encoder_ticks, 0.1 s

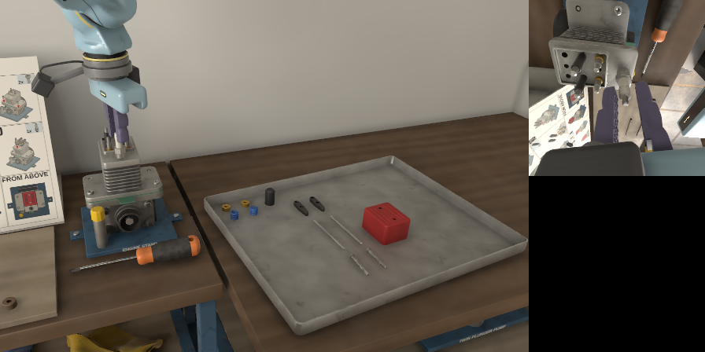R joints 15 26 -10 94 -15 70 25, 535 -190 200, 1 0 -100, -94 -34 -1, 18. Torso joints 479. Base. Camera -201 -146 507, 81 -33 -48, -36 -93 3
2219,2342,1939,3120,1881,2849,2331,18,479,0,0,2048

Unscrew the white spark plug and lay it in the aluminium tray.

2175,2350,1869,3113,1916,2861,2607,18,478,0,0,2048
